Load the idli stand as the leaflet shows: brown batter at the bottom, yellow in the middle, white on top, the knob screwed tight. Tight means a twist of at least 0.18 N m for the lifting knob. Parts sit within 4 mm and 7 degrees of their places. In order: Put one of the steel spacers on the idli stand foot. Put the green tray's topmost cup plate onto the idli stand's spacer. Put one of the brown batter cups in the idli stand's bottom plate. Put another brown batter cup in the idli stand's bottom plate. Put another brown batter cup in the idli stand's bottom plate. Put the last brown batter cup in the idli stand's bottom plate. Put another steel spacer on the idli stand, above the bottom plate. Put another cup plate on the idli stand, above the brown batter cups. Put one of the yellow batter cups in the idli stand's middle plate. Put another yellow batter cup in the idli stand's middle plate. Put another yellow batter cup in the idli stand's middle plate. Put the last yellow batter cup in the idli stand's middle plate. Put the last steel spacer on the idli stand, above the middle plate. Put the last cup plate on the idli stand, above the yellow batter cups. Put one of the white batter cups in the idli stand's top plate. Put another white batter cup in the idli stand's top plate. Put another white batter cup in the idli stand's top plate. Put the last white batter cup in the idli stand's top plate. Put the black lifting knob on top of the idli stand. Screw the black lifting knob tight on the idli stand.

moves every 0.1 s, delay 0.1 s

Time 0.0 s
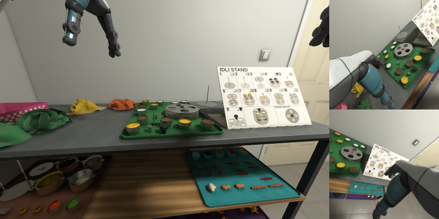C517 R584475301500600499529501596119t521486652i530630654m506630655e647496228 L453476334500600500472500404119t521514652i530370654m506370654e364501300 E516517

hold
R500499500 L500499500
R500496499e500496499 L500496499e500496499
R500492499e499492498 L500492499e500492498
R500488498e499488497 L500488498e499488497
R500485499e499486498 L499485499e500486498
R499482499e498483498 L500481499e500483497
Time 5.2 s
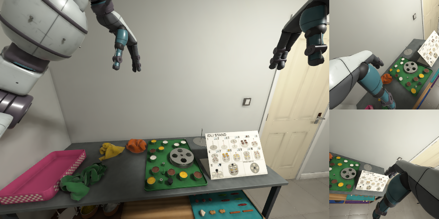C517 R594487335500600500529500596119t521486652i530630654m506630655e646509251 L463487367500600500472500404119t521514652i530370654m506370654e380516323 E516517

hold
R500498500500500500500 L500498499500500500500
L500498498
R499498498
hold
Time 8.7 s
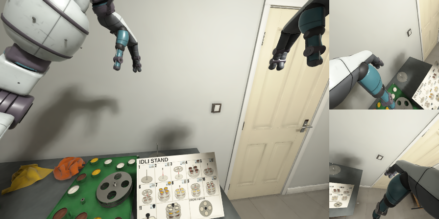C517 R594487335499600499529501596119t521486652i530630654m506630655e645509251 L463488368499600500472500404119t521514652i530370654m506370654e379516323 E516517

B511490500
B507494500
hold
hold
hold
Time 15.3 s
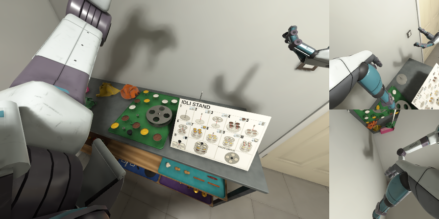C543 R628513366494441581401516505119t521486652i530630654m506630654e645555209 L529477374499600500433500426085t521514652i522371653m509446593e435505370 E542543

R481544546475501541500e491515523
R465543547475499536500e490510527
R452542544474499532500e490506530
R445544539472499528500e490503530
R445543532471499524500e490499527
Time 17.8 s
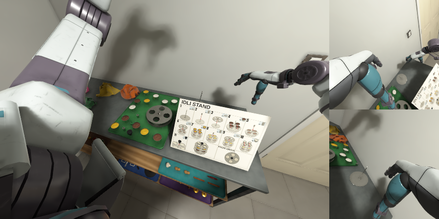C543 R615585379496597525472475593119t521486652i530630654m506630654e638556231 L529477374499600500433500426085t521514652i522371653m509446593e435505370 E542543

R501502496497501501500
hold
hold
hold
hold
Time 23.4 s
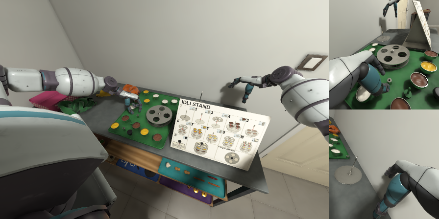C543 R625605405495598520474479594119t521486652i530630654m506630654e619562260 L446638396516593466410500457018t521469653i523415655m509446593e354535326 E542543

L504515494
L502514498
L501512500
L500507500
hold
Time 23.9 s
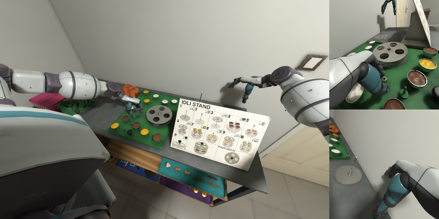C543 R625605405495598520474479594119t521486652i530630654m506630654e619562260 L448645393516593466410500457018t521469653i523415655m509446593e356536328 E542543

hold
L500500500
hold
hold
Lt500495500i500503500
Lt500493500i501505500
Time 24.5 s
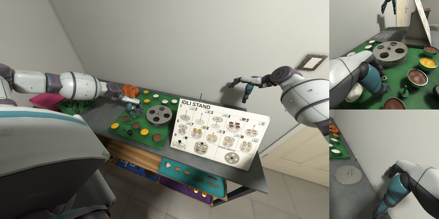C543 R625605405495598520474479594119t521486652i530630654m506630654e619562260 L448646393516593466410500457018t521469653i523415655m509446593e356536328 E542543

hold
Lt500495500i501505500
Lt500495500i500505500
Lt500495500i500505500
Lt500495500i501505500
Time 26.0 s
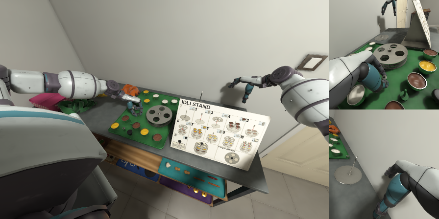C543 R625605405495598520474479594119t521486652i530630654m506630654e619562260 L450641393516593466410500456001t522457653i525425655m509446585e355536327 E542543

L545479512
L552481514m500499497
L554481515
L554481514
L554480514i502517494m500499499
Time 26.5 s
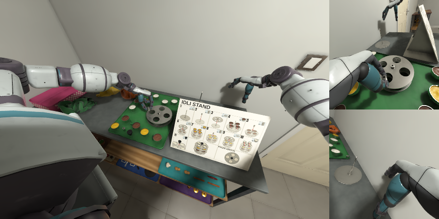C543 R625605405495598520474479594119t521486652i530630654m506630654e619562260 L472631399516593466410499457001t522457653i525425655m509445580e363538337 E542543

L555480514
L555480515
L555481514500499500500
L554481514e534500526
L555481514501499499500
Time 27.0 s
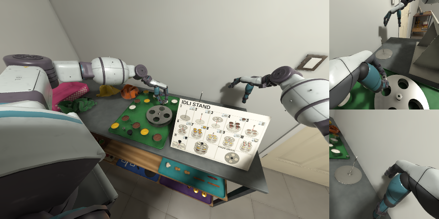C543 R625605405495598520474479594119t521486652i530630654m506630654e619562260 L499621406516593466410499456002t522457653i524425655m509444579e378541351 E542543

L554480515
L554481514
L554481514500499500500
L555481514e544495521
L555480514501499500500e546493520
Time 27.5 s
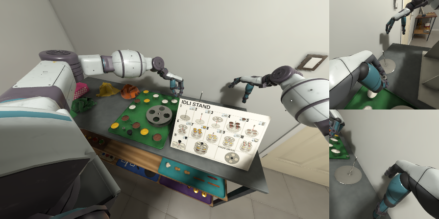C543 R625605405495598520474479594119t521486652i530630654m506630654e619562260 L526611413517593466411500455002t522457653i524425655m509444579e398541363 E542543

L555480515e547493518
L554482514501499500500e548495516
L553482514e549495514
L550483513e547495511
L544490511e543498508
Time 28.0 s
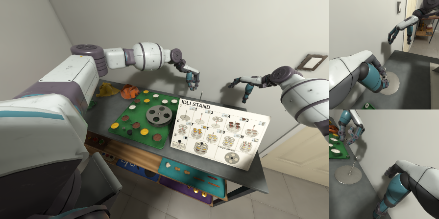C543 R625605405495598520474479594119t521486652i530630654m506630654e619562260 L554602420517593466411499454002t522457653i524425655m509444579e423538372 E542543

L536499510e537501506
L525509507
L512516504
L503513501
L499507500
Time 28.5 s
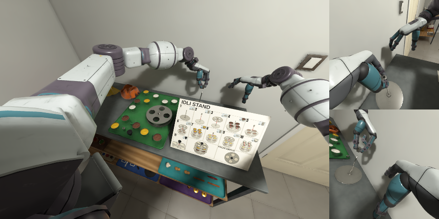C543 R625605405494598520474479594119t521486652i530630654m506630654e619562260 L570603424517593466411499454002t522457653i524425655m509444579e439539375 E542543

L499502500
Lt503483495
hold
hold
hold
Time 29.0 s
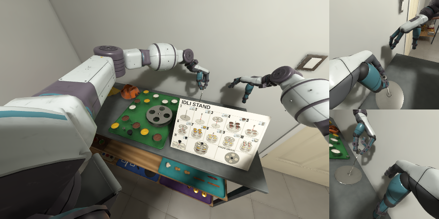C543 R625605405495598520474479594119t521486652i530630654m506630654e619562260 L570604425517593467411500454002t522457653i524425655m509444579e440540375 E542543

hold
hold
hold
L502504500
L503508501
L502510501
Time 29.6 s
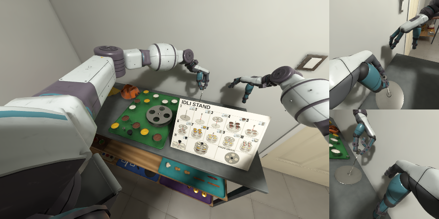C543 R625605405495598520474479594119t521486652i530630654m506630654e619562260 L570605425517593467411500454002t522457653i524425655m509444579e440540375 E542543

L500508501
L500507500
L500506499
L500506499
L500506500
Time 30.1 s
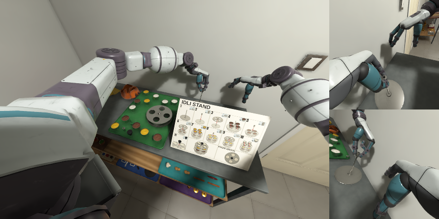C543 R625605405495598520474479594119t521486652i530630654m506630654e619562260 L571609425517593467411500454002t522457653i524425655m509444579e441542375 E542543

hold
L500502500
hold
hold
hold
L500509500
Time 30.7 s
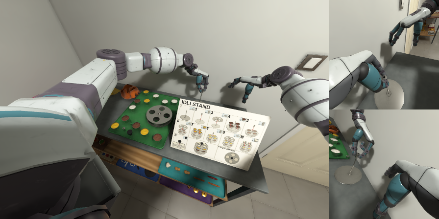C543 R625605405495598520474479594119t521486652i530630654m506630654e619562260 L570611425517593467411500454002t522457653i524425655m509444579e441543375 E542543

L500518500e502505500
L500529500e504510500
L500534501e505514499
L500538501e506518498
L500539500e506518498
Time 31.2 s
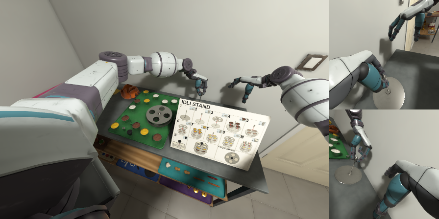C543 R625605405495598520474479594119t521486652i530630654m506630654e619562260 L570620425517593467411500454002t523457653i524426655m509444579e442547375 E542543

L500541500
L500540500
L500534500
L500529500
L500522500
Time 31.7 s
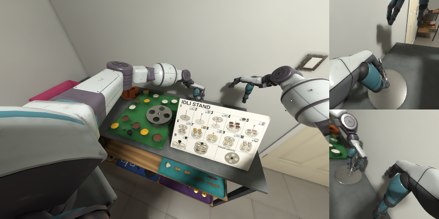C543 R625605405495598520474479594119t521486652i530630654m506630654e619562260 L570638425517593466411500454002t523457653i524426655m509444579e446557374 E542543

L500515500
L500507500
hold
hold
hold
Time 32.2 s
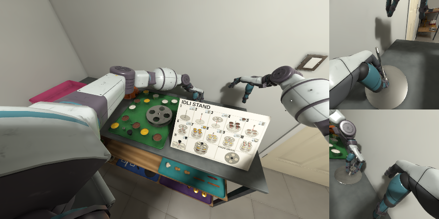C543 R625605405495598520474479594119t521486652i530630654m506630654e619562260 L570646425517593467411500454002t523457653i524426655m509444579e448561373 E542543

hold
Lt501491498i501509498
L500500500t499500500i500501500
L500499500t500501500i500499500
hold
L500499500t500500499i500499500e500495501
L499497502t500501500
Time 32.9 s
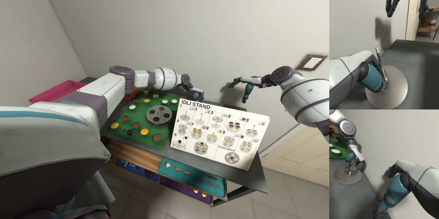C543 R625605405495598520474479594119t521486652i530630654m506630654e619562260 L570646425517593467411500454005t522459654i524424655m509444579e447561373 E542543

L493490512t500505500i499495500m500500501
L484483523t500510500i499491499m500499504
L471478525t499509500i498491499m500502508
L461478517i499495500m500500507e472488500
L453481501m500500507e455484498
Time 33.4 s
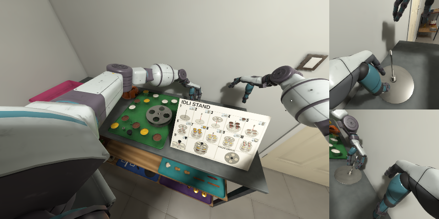C543 R625605405495598520474479594119t521486652i530630654m506630654e619562260 L562639432517593467411500454018t522468653i523415654m509445585e445559373 E542543

L451484486m500500506e445484494
L449490476m500501505e440486490
L450490474m500500502
L451491473m500500501
L451491472
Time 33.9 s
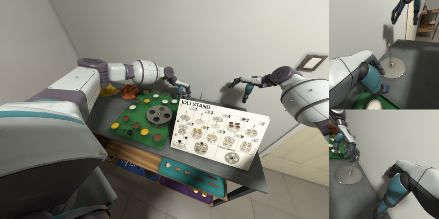C543 R625605405495598520474479594119t521486652i530630654m506630654e619562260 L541632426517593468411501454019t522470653i523414655m509446592e419551370 E542543

L451490473e448487480
L451490473e450486478
L451490473
L451491473
L451491473
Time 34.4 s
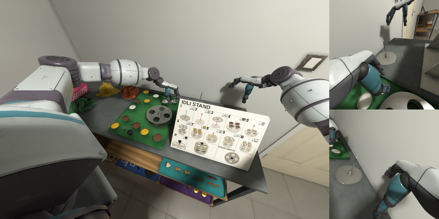C543 R625605405494598520474479594119t521486652i530630654m506630654e619562260 L513627411517593468411501454019t522470653i523414655m509446592e392545360 E542543

L451491474
L454495475
L459499477
L469508482
L478517488
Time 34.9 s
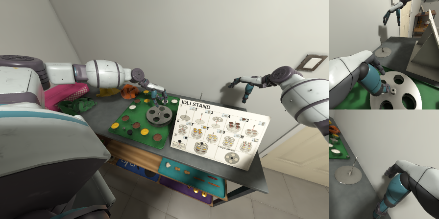C543 R625605405495598520474479594119t521486652i530630654m506630654e619562260 L493624400518593468411501454019t522470653i523414655m509446592e372540345 E542543

L489520495
L496518499
L500510500
L500505500
L500501500
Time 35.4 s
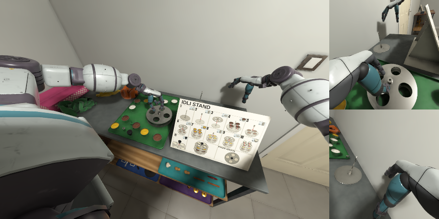C543 R625605405495598520474479594119t521486652i530630654m506630654e619562260 L487632397517593467411500454019t522470653i523414655m509446592e369540342 E542543

hold
hold
hold
L503501494
L505502489
L506506488
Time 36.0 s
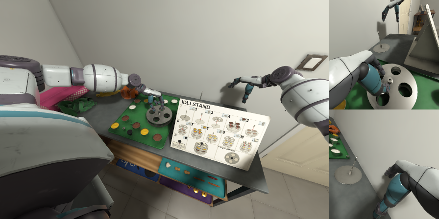C543 R625605405495598520474479594119t521486652i530630654m506630654e619562260 L487632396517593466411500454019t522470653i523414655m509446592e369540343 E542543

L504510492
L502512495
L501510499
L500506500
hold
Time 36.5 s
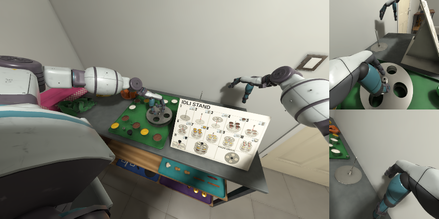C543 R625605405495598520474479594119t521486652i530630654m506630654e619562260 L489636393517593467411500454019t522470653i523414655m509446592e369541343 E542543

hold
hold
L500503500
Lt499500500
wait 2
Lt499496500i500504500
Lt499495500i500505500
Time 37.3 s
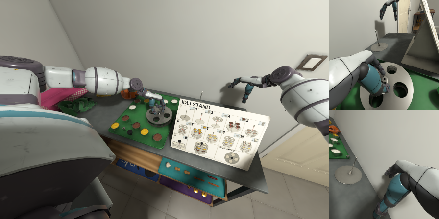C543 R625605405495598520474479594119t521486652i530630654m506630654e619562260 L489636393517593467411500454019t522470653i523414655m509446592e370541344 E542543

Li500506500
Lt500494500i501506500
Lt499494500i501506500
Lt499494500i501506500
Lt499494500i501506500
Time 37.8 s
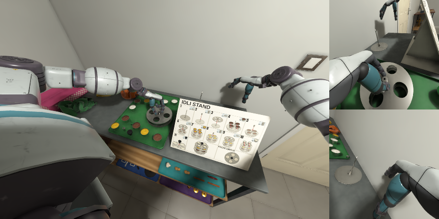C543 R625605405495598520474479594119t521486652i530630654m506630654e619562260 L489636393517593467411500454010t522465654i524422655m509446592e370541344 E542543

Lt499493499i500501499
Lt499497499i500503499
Lt499490497i501510497m500500499
Lt500483495i503519495m500501496
Lt501477492i504523492
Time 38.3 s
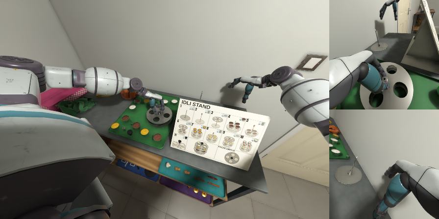C543 R625605405495598520474479594119t521486652i530630654m506630654e619562260 L489636393517593467411500454006t523462654i524424655m509446592e370541344 E542543

L501497500m500500496
L503488502m500500496
L510478507m500500496
L519474514t501488496m500500496
L530474520t499508503i498491503m500500507
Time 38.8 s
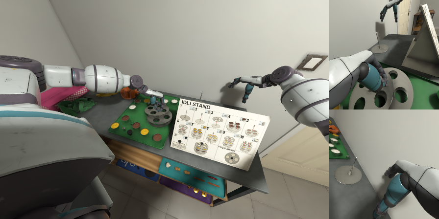C543 R625605405495598520474479594119t521486652i530630654m506630654e619562260 L491631394517593467411500454000t522451650i526436652m509446585e370540343 E542543

L538475526t499505503i498494503e527503523
L543476529t500505502i499493502
L546475532t501492498i501506498m500499500
L547477530t500499500i500500501m500499501
L532485519t500497500i500501500
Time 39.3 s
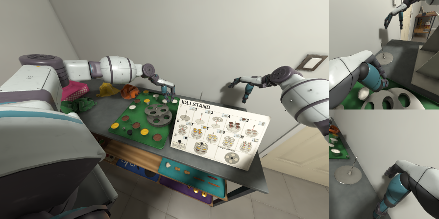C543 R625605405495598520474479594119t521486652i530630654m506630654e619562260 L511619408517592466411500454000t522452652i525433653m509446592e383542354 E542543

L514493508t501492498i501507498m500500498
Lt500501501i500499501m499500500
L498499499t500499500i500501500
Lt499503501i499497501m500500502
hold
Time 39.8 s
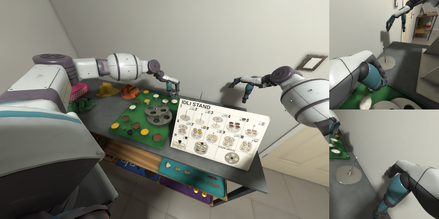C543 R625605405495598520474479594119t521486652i530630654m506630654e619562260 L517616411517593467411500454000t522452653i525432655m508445592e391543359 E542543

hold
L494502501499500500500t500505500i499495500
R500499500 L484504503498501499500t500508500i499492500
L471507505496501498500t500511500i499490500
L463510506495502498500t500511500i499489500
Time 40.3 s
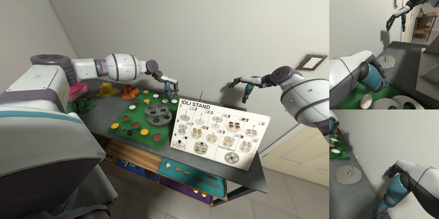C543 R625605405494598520474479594119t521486652i530630654m506630654e619562260 L513617412518592465411500455002t521458653i524425655m509445593e389543358 E542543

L455514507493503497500t500510500i499491500
L449516509491504496500
L448519510491503496500
L451523509491503497500
L462528506492503497500
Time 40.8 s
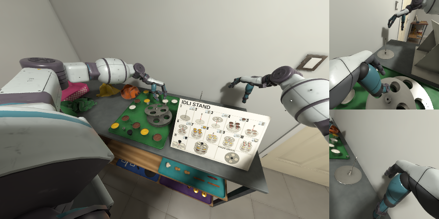C543 R625605405495598520474479594119t521486652i530630654m506630654e619562260 L490624415521586453409500459019t521470653i523415655m509445593e382545353 E542543

L474531504494502498500
L486529502e508506506
L493523500499501500500
L498514500
L499507499
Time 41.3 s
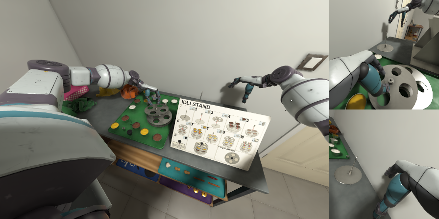C543 R625605405495598520474479594119t521486652i530630654m506630654e619562260 L480636416522581446408500462019t521470653i523415655m509445593e384548354 E542543

hold
hold
L500501500
hold
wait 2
L503500494499500501500
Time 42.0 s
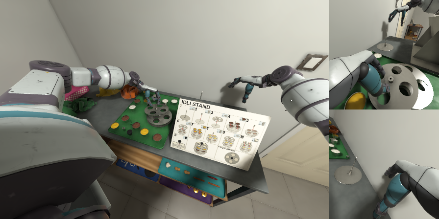C543 R625605405495598520474479594119t521486652i530630654m506630654e619562260 L480638416522582446408499462019t521470653i523415655m509445593e384548354 E542543

L506500489
L508503487499500501500
L506506488499500501500
L504508492499500502500
L502508496499500501500
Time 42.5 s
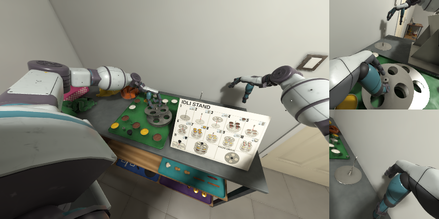C543 R625605405495598520474479594119t521486652i530630654m506630654e619562260 L482639411520581445408497462019t521470653i523415655m509445593e384548354 E542543

L501505499
hold
hold
hold
Li499499500
